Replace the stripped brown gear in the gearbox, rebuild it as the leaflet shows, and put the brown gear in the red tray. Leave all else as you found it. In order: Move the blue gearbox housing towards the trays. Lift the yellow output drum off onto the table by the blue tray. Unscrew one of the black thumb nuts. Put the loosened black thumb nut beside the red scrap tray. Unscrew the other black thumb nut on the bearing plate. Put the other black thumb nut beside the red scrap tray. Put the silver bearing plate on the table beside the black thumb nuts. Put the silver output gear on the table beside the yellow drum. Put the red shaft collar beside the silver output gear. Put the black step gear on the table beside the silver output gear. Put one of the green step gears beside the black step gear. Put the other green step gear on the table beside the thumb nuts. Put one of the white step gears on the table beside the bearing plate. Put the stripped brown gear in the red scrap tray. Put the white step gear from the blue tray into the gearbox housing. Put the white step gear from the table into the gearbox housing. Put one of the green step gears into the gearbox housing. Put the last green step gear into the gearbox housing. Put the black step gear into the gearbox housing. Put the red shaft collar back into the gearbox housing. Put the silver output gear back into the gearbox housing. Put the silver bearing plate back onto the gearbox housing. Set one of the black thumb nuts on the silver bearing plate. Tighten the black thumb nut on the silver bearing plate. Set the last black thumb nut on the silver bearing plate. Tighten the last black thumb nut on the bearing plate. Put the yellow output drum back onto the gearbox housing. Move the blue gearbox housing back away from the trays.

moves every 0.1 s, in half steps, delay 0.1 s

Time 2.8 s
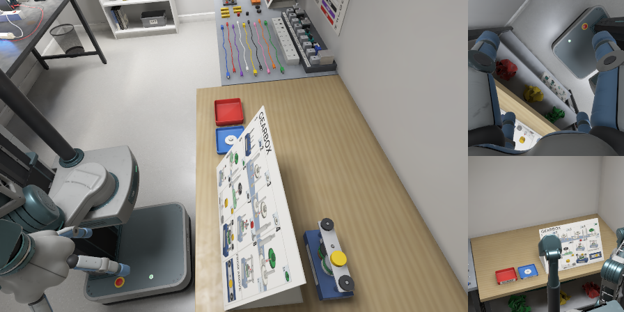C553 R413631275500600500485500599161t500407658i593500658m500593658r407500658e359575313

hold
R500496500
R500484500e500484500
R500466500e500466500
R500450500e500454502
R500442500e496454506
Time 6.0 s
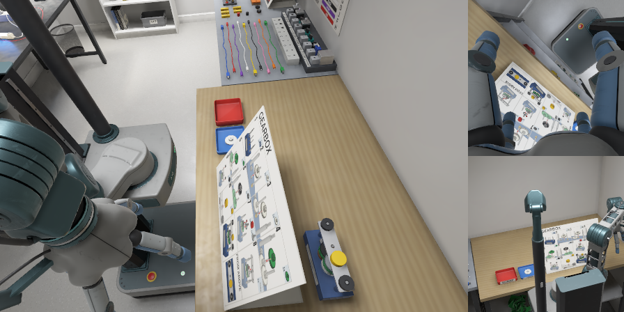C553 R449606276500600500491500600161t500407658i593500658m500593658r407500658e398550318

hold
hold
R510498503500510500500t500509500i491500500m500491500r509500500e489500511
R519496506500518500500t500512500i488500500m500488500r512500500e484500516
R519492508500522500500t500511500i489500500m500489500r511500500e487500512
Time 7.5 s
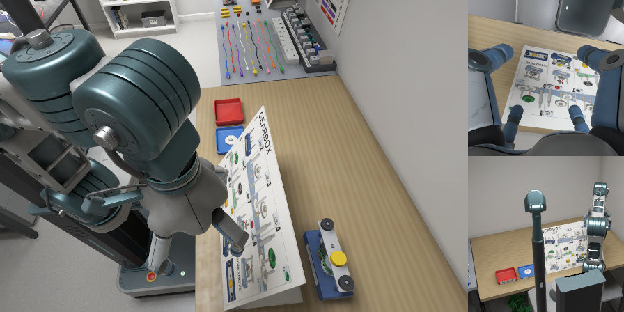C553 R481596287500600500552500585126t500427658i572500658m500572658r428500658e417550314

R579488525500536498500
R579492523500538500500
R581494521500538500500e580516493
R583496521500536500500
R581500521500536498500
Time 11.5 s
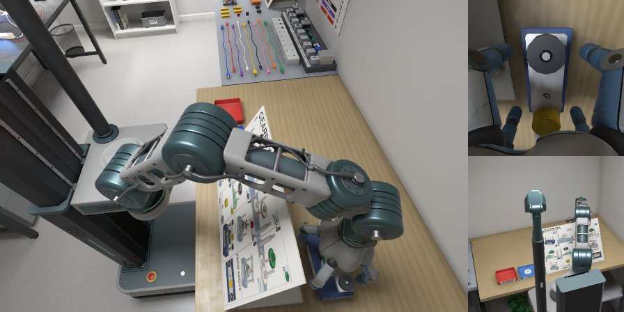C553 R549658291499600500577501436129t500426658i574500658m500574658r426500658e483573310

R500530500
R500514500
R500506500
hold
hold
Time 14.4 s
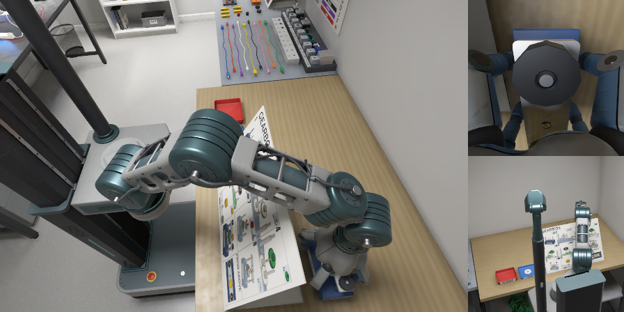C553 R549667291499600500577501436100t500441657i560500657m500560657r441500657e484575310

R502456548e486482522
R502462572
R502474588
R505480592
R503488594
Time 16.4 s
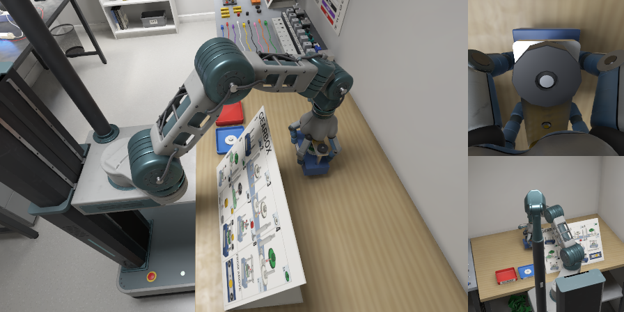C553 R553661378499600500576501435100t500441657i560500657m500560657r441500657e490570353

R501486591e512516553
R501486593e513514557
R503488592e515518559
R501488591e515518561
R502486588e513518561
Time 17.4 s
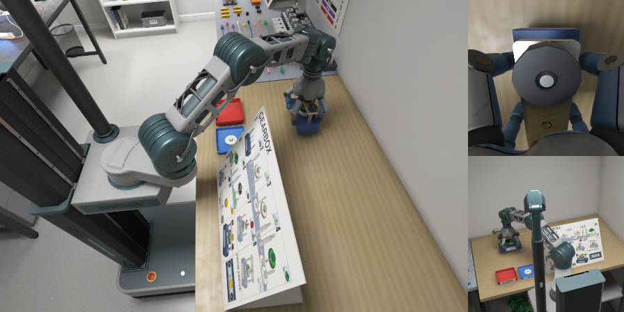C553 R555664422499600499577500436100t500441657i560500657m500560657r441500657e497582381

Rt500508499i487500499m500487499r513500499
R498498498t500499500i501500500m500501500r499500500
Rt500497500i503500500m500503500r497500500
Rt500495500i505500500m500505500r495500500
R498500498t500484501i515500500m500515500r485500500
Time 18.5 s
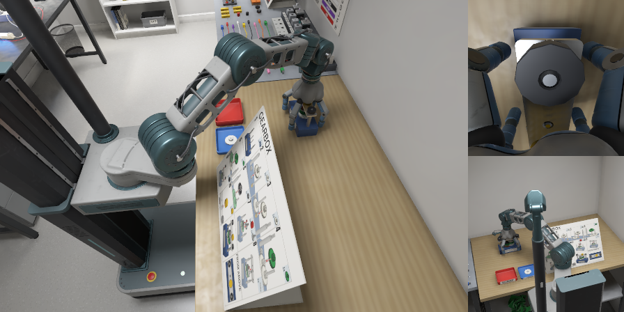C553 R554667422500600500577500436131t500425657i575500657m500575658r425500657e498582382

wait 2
R500478500
R500456500
R500438500
R500430500
R500426500
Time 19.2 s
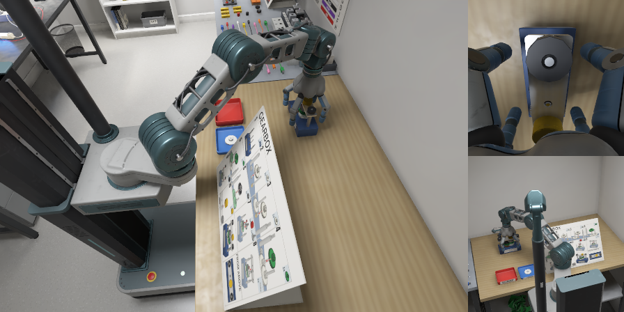C553 R554659422500600500577500436131t500425657i575500657m500575658r425500657e496579381

R500426500
R500436500
R500450498
R500470500
hold
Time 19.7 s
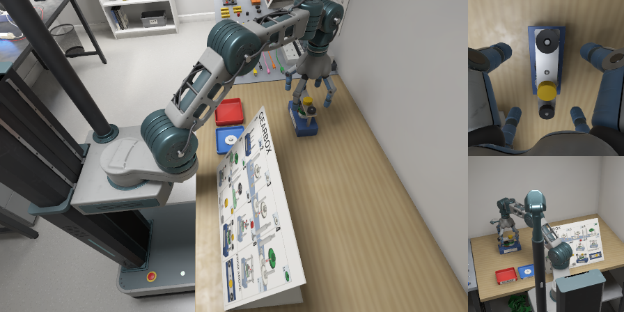C553 R554642422500600500577500436131t500425657i575500657m500575658r425500657e495574381

hold
hold
R502496486t500507500i493500500m500495500r507500500
R503494475t500513500i487500500m500489500r513500500
R504496479t500513500i487500500m500489500r513500500
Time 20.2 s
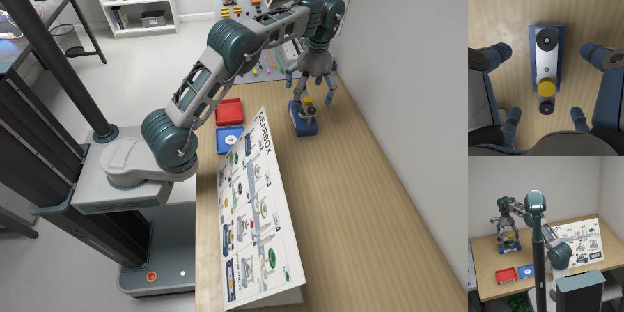C553 R555640421500600500577500436129t500427657i574500657m500574658r426500657e495574381

R501498492t500513500i487500500m500489500r513500500
Rt500512500i487500500m500489500r513500500
Rt500512500i488500500m500488500r512500500
Rt500512500i488500500m500488500r512500500
R500508500t500512500i488500500m500488500r512500500
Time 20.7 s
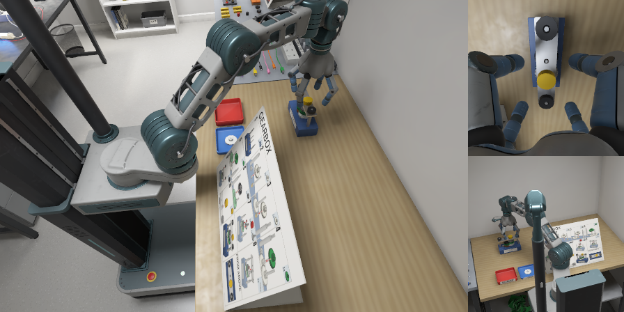C553 R555640418500600500577500436091t500448657i554500657m500557658r446500657e494573379

R500520500t500512500i488500500m500488500r512500500
R502526500t500512500i488500500m500488500r512500500e504512496
R500520500t500510500i488500500m500487500r512500500
R500510500t500505500i494500500m500488500r506500500
Rt500503500i495500500m500494500r505500500
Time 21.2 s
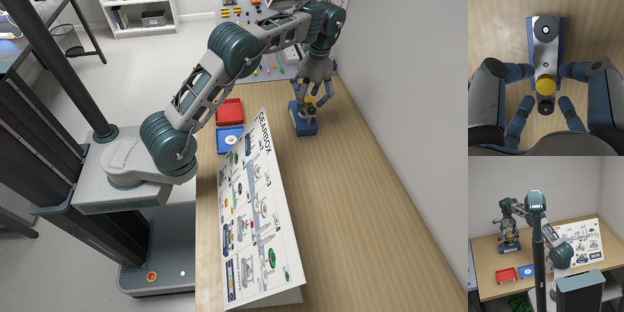C553 R555644418500600500577500436055t500466657i537500657m500540658r463500657e495575379

Rt500501500i499500500m500498499r501500500
R500500500t500504499i494500498m500495498r506500498
Rt500505500i495500500m500494500r505500500
Rm500496500
Rt500504501i497500501m500497501r503500501
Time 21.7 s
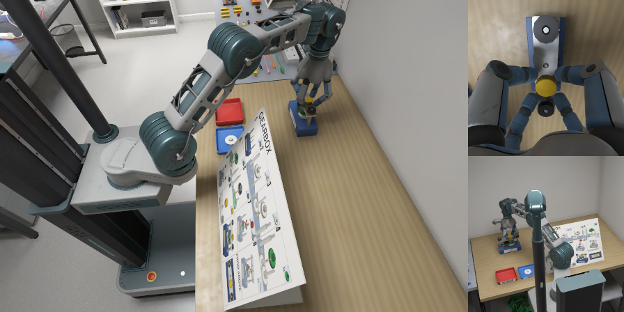C553 R555644418500600500577500436038t500472657i529500657m500529657r470500657e495575379

Rt500504500i496500500m500496500r504500500
Rt500505500i496500500m500496500r504500500
Rt500505500i495500500m500495500r505500500
Rt500505500i496500500m500495500r504500500
Rt500499500i496500500m500501500r501500500
Rt500503499i497500499m500496499r503500499
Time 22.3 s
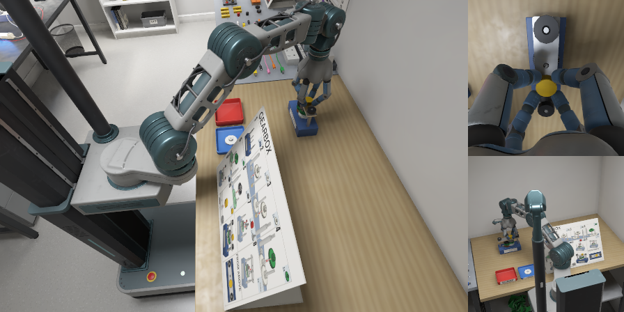C553 R555644418500600500577500436029t500478658i524500658m500525658r475500658e495575379

Rt500507496i492500496m500490495r509500496
Rt500511495i488500494m500485493r514500494
Rt500508496i490500495m500488495r511500495
Ri491500496
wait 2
R500496500t500509496i488500495m500486494r512500495
R500492500t500512495i484500492m500482492r517500492
R500490500i483500492m500481491r518500492
R500488500t500514494i482500491m500480490r519500491
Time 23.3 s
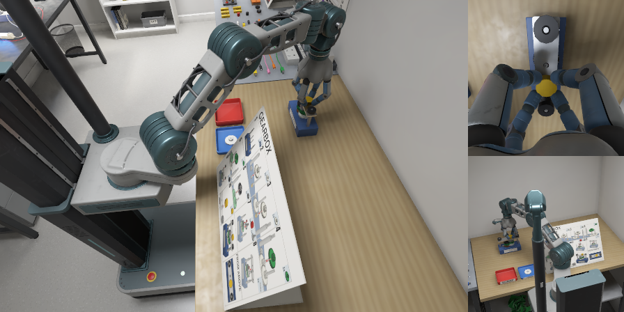C553 R555644418500600500577500436026t500479657i522500657m500524657r477500657e495575379

Rt500515492i479500489m500478488r521500489
Rt500516492i478500488m500476487r523500488
hold
hold
R500492498t500515493i479500489m500477488r521500489
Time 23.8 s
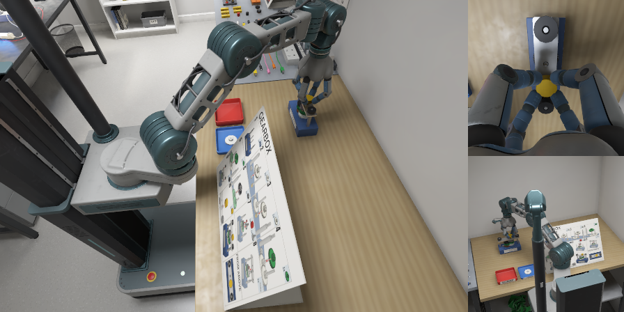C553 R555643419500600500577500436026t500479657i522500657m500524657r477500657e495575379

R500486500t500513494i481500491m500479490r519500490
R500488500t500512494i483500491m500481490r518500491
Rt500512495i484500492m500482491r517500492
Rt500511495m500483492r516500492
Ri485500493
R496500498t500511495i486500493m500484492r515500493
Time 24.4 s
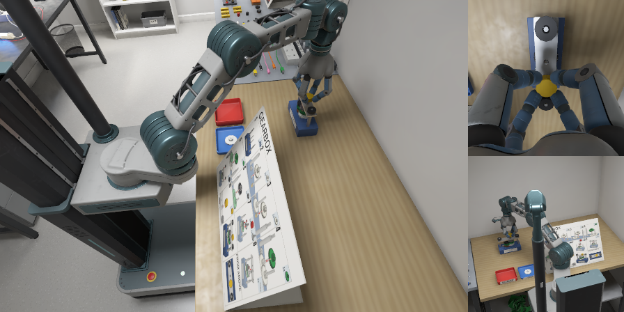C553 R555641418500600500577500436026t500479657i522500657m500524657r477500657e495574379

R481500492
R460498485
R432500474t500510496m500484493
R416506468r514500493
R413526466
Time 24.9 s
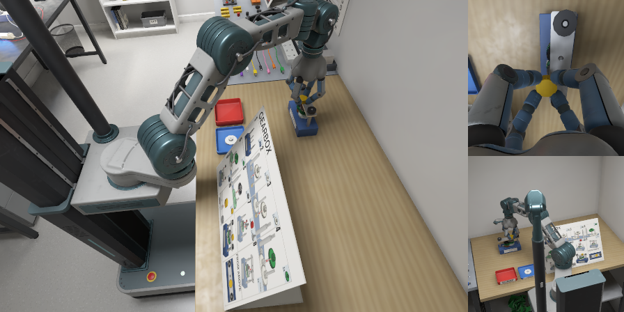C553 R549641416500600500577500436026t500479657i522500657m500524657r477500657e488569374

R422548469
R431566474
R435574475
R437576477
R443574476e482506484
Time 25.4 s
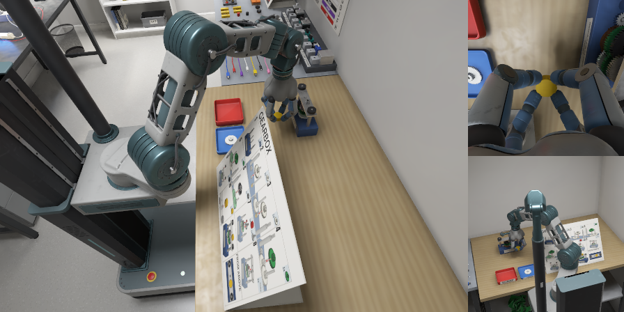C553 R527654408501600500577499436026t500479657i522500657m500524657r477500657e476562364

R458568483
R475560489
R490542497
R498524500
R500510498
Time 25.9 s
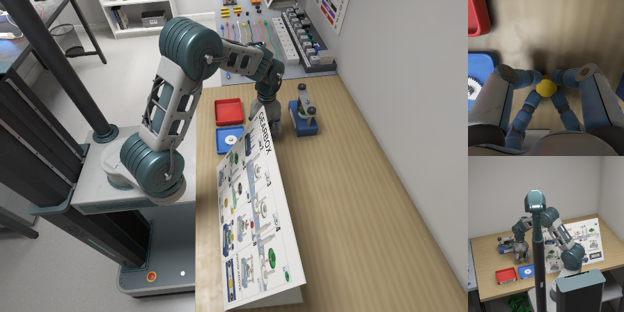C553 R517671404500600500577500436026t500479657i522500657m500524657r477500657e475564363

hold
hold
R500500500t500505498i493500497m500492497r507500497
R500496500t500500501i500500501m500501500r500500501
Rt500498500i502500500m500502500r498500500
Rt500496500i504500500m500504500r496500500
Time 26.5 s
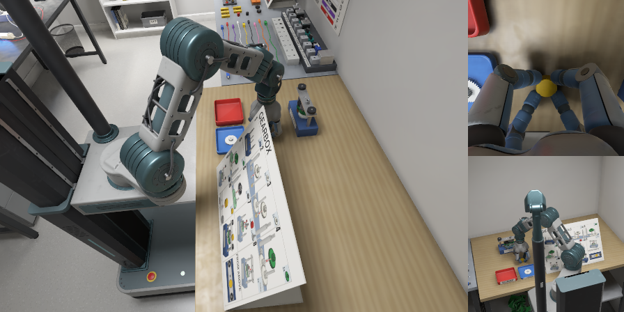C553 R517671404500600500577500436027t500478658i523500657m500524657r477500657e475564363

Rt500491499i508500499m500507499r493500499
Ri507500500m500506500r493500500
Ri504500500m500503500r496500500
Rt500499500
R500498500
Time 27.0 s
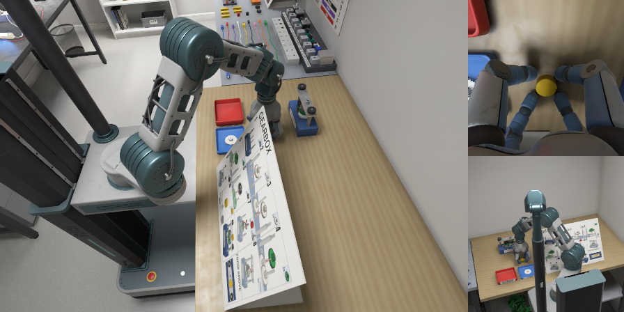C553 R517671404500600500577500436044t500469657i531500657m500531657r469500657e475564363

R500490500
R502482500500504500500i501500500
R506468499500526500500t500503499i496500499m500495499r505500499
R516456500500550500500t500502500i498500500m500498500r502500500
R534442502500562500500t500503499i495500499m500495499r505500499
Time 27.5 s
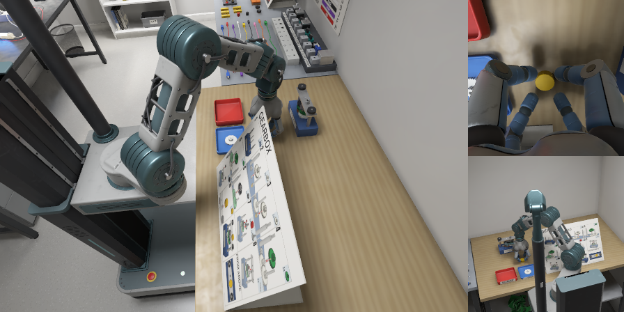C553 R518666404500600500568500427040t500470657i530500657m500529657r470500657e474563362

R551430504500564500500t500499501i502500501m500501501r499500501
R561424505500564500500t500503499i496500499m500495499r505500499
R565422504500564500500t500499501i501500501m500501501r499500501
R569426504500562500500
R575434503500562500500i502500501
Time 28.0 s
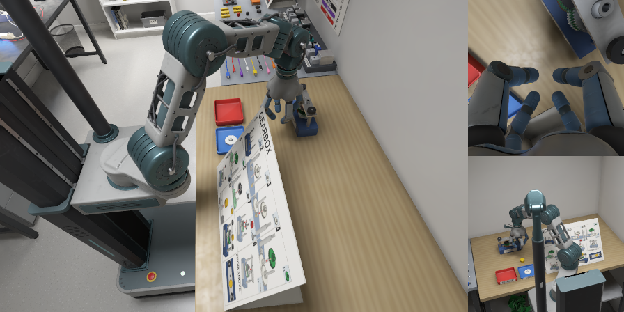C553 R533647405500600500516500401036t500472657i527500657m500527657r473500657e477561362

R587458506500564500500m500502500
R593482507498564500500e565544539
R581498505498562500500
R559502503500558500500
R530502502500538498500
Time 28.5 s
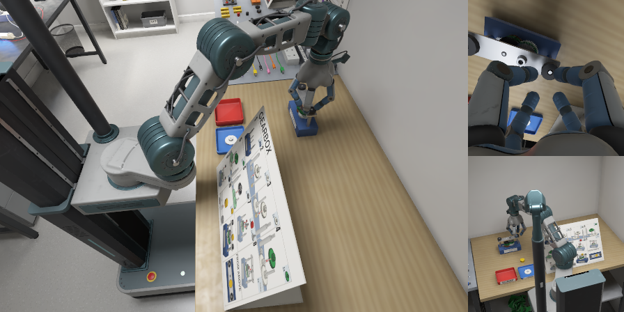C553 R552639406499600500465500406039t500471658i529500657m500529657r472500658e490569370

R512502503
R502500500
hold
hold
hold
R498514500500506500500
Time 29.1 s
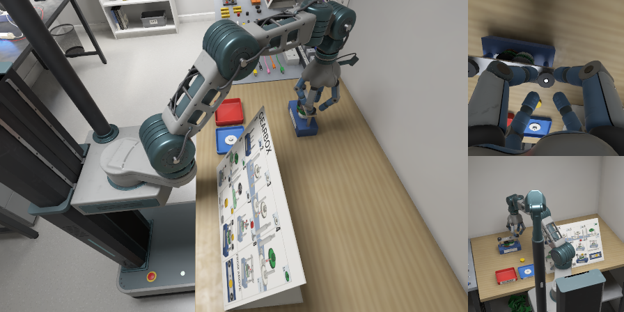C553 R556639406500600500450500414040t500471658i529500657m500529657r472500658e493570372

R498526498500514500500
R500526498
R500516500
R500508500
hold
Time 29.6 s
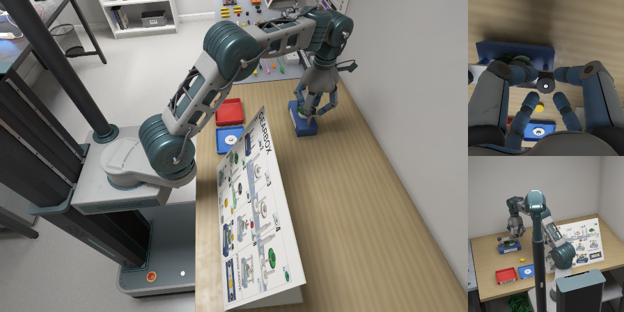C553 R556644406500600500444500417040t500471658i529500657m500529657r472500658e493571371

hold
hold
Rt500506500i495500500m500495500r505500500
hold
Rt500506500i495500500r505500500
Rt500506500i495500500m500495500r505500500
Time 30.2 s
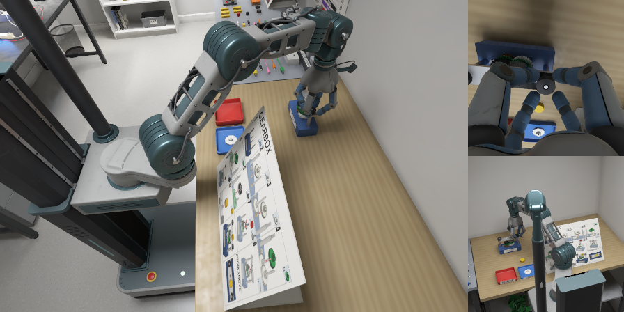C553 R556644406500600500444500417032t500475658i526500657m500526657r475500658e493571371

Rt500501499i495500500m500495500r505500500
Ri498500500m500495500r505500500
Rt500506497i494500497m500494497r506500497
Rt500514494i484500491m500485492r516500491
Rt500520491i475500486m500476486r525500485
Rt500519491i474500485m500474485r526500485
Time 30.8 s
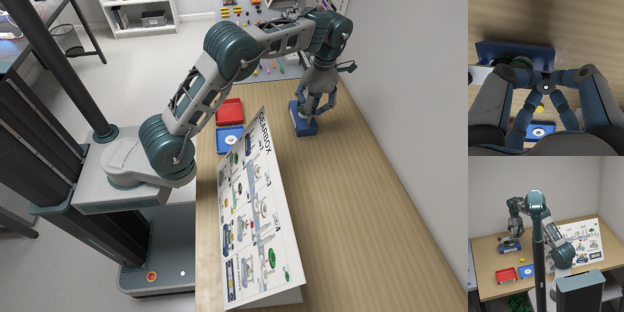C553 R556644406500600500445500417025t500478657i521500657m500522657r479500657e493571371

R500500500500494500500
R500498498500456500500
R500498498500414500500
R500498500500392500500
R500498500500388500500e501510494
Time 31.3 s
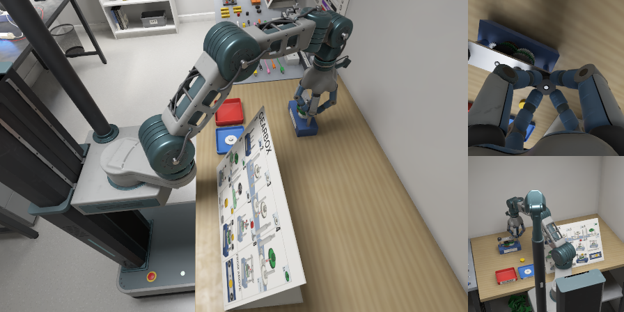C553 R556644406500600500482500402024t500479657i521500657m500522657r480500657e493571371

R500498500500388500500
R500498500500388500500
R500500500500388502500
R500498500500388502500
R500498500500388500500e502510496
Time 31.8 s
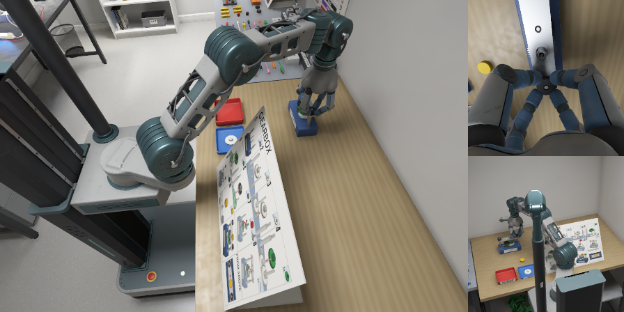C553 R556644406500600500575500434024t500479657i521500657m500522657r480500657e494573370

R500498500500388500500
R500498500500388500500
R500498500500388500500
R500498500500388500500e500510496
R500498500500388500500
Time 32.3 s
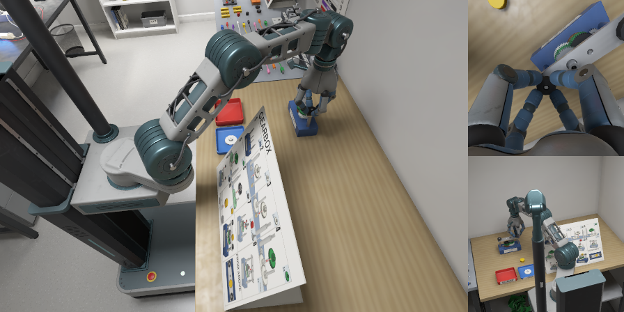C553 R556644406500600500595500530024t500479657i521500657m500522657r480500657e494575369

R498498500500388500500
R498498500500388500500
R498498500500388500500
R498498500500388500500e502510498
R498498500500388500500
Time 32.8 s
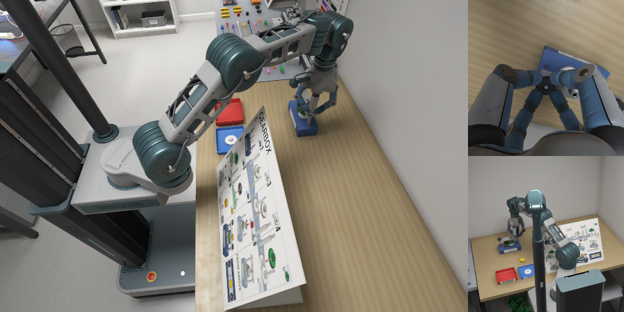C553 R556644406500600500534500594024t500479657i521500657m500522657r480500657e494576369

R498498500500388500500
R498498500500390500500
R498498500500390500500
R498498500500388500500
R498498500500388500500
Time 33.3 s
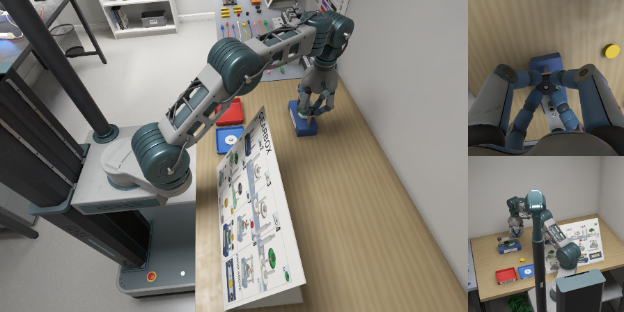C553 R556644406500600500430500571024t500479657i521500657m500522657r479500657e495578368

R498498500500388498500
R498498500500396498500t500513494i480499490m500480489r520499489
R498498500500434500500t500505498i493500497m500493497r507500497
R498500500500474500500t500499500i501500500m500501500r499500500
Rt500497500i503500500m500503500r497500500
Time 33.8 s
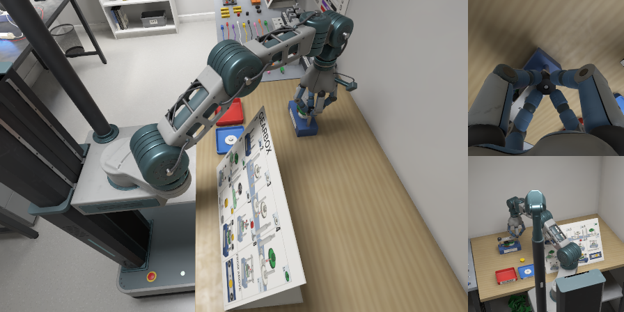C553 R556644406500600500400500501025t500478657i521500657m500522657r479500657e495579368

Rt500496500i504500500m500504500r496500500
R500500500
Ri501500500m500501500
Ri501500500m500501500r498500500
R500500498500508500500
R500500500500546500500i501500500
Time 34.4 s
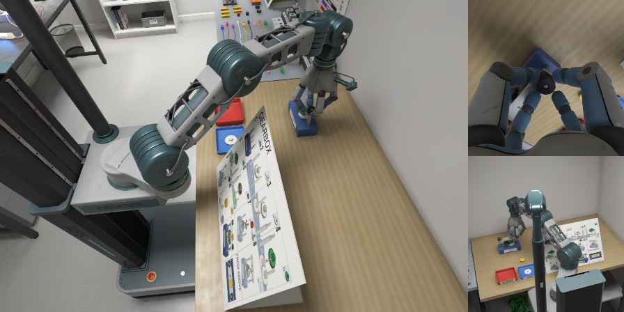C553 R556644406500600500400500498033t500474657i526500657m500526657r475500657e495579368

R500500500500588500500t500499500r499500500
R500500500500608500500
R500500500500610500500e500500502
R500500500500610500500
R500500500500612500500
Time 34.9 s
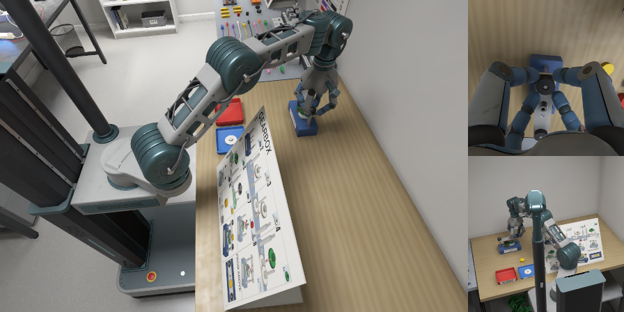C553 R556644406501600500424500565035t500473657i527500657m500526657r473500657e494578368

R500500500500612502500
R500498500500612502500
R500498498500612500500
R500500500500612500500e500496500
R500500500500612500500
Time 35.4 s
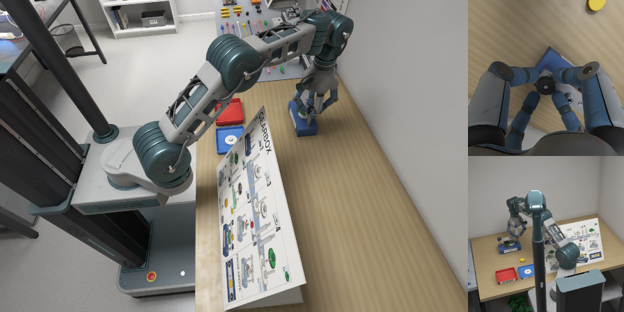C553 R556644406500600500517500599035t500473657i527500657m500526657r473500657e494576369

R500500500500612500500
R500500500500610500500e500498500
R500500500500610500500
R500500498500612500500
R500500500500612500500
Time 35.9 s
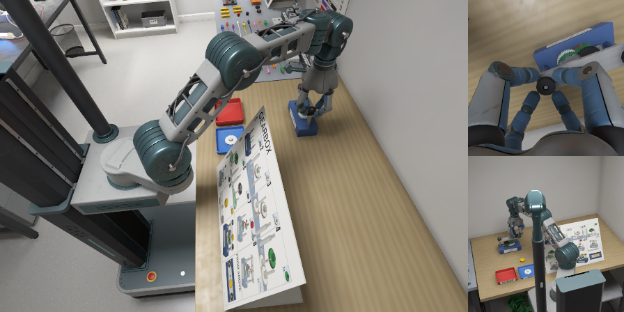C553 R556644406500600500593500537035t500473657i527500657m500526657r473500657e494575370

R500500502500612500500
R500500500500612500500e498498498
R500500500500610500500
R500498498500612500500
R500500500500612498500
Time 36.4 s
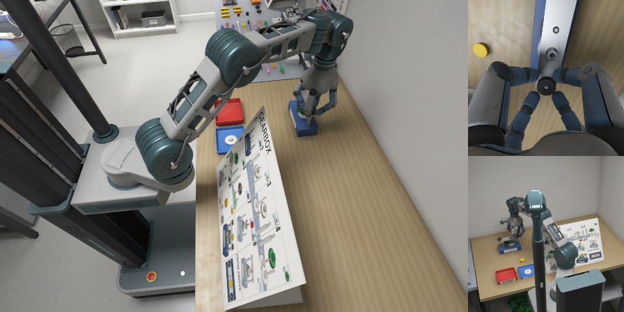C553 R556644406500600500580500440035t500473657i527500657m500526657r473500657e494574370

R500500500500612498500
R500500498500610500500e500498498
R500498500500610500500
R500500500500612500500
R500500502500604500500
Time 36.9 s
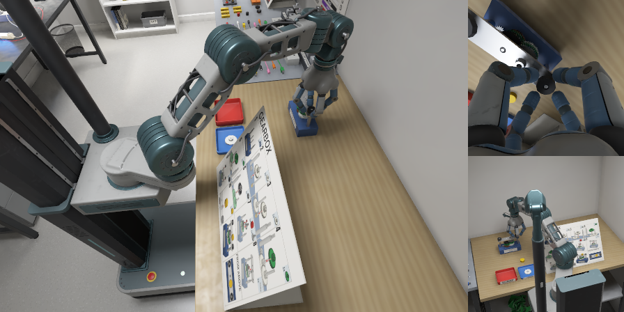C553 R556644406500600500501500400035t500473657i527500657m500526657r473500657e494572371

R500500500500566500500
R500500498500526500500
hold
hold
Rt500505500i495500500m500496500r505500500
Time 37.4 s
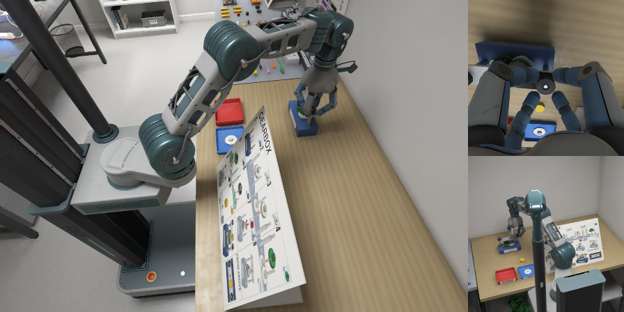C553 R556644406500600500444500417035t500473657i527500657m500526657r473500657e494571371

hold
Rt500505500m500496500r505500500
Rt500505500i501500500m500496500r505500500
Rt500500499m500496500r500500499
Rt500503499i496500499m500498499r504500499
Rt500507497i489500496m500491496r510500496
Rt500510496i485500494m500488494r514500494
R500500500500492500500m500488494
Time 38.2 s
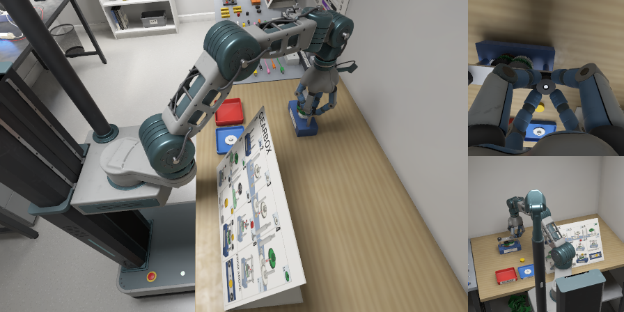C553 R556644406500600500444500417025t500478658i523500657m500522657r478500658e494571371

R500500500500454500500m500488494r514500494
R500498500500414500500t500509496r514500493e499510494
R500498500500392500500t500510496i486500494m500487494r515500493
R500498500500388500500t500511495i484500492m500485493r517500492
R500498500500388500500t500512494i482500491m500483491r518500490
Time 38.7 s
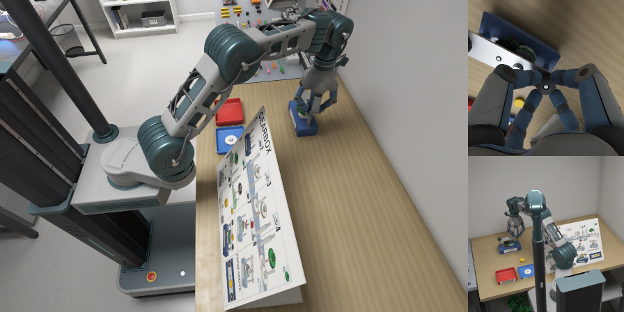C553 R556644406500600500493500400024t500479657i522500657m500521657r478500657e494572371

R500498500502388500500
R500498500502388500500
R500498500500388500500r518500491e501514494
R498498500500388500500
R498498500500388500500
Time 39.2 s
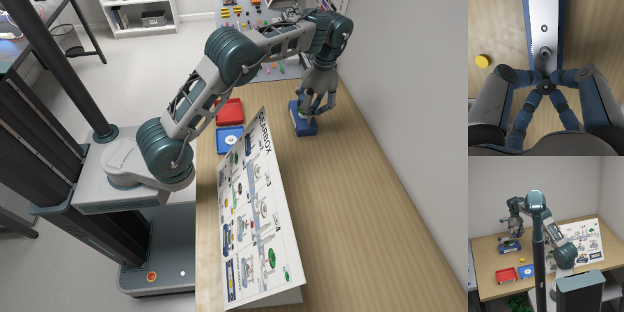C553 R556644406500600500582500442023t500479657i522500657m500521657r479500657e494574370

R500498500500388500500
R498498500500388500500
R498498500500390500500
R498498500498388500500
R498498500498388500500e500514500
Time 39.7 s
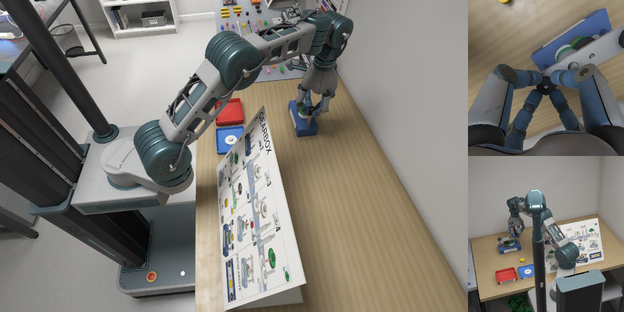C553 R556644406500600501592500539023t500479657i522500657m500521657r479500657e494575369

R498498500500388500500
R498498500500388500500
R498498500500388500500
R498498500500388500500
R498498500498388500500
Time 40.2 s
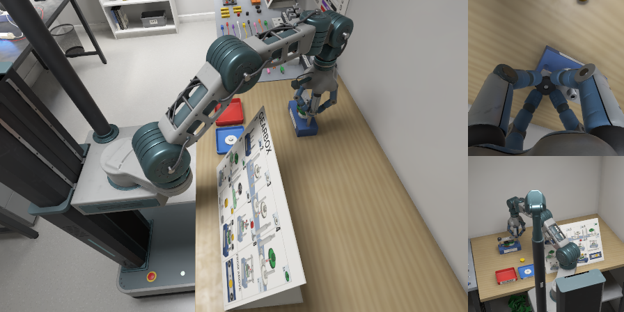C553 R556644406500600500524500597023t500479657i522500657m500521657r478500657e494577368

R498498500498390500500
R498498500500390500500e502510498
R498498498500388500500
R498498498500388500500
R498498500500388500500
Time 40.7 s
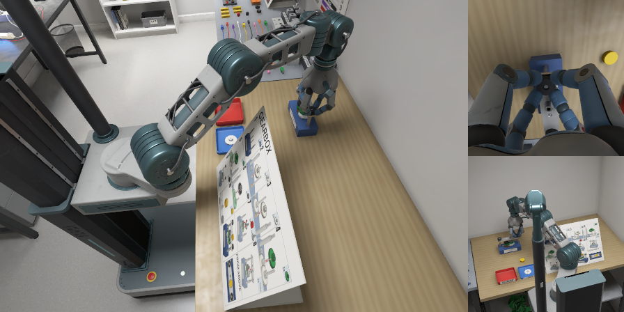C553 R556644406500600500430500571023t500479657i522500657m500521657r479500657e495579368

R498498500500396500500t500509496i486500494m499488494r514500494
R500498500500434500500t500503499i495500498m500496498r505500498
R500498500500474500500t500499500i501500500m500501500r499500500
Rt500497500i503500500m500503500r497500500
Rt500497500i503500500m500503500r497500500
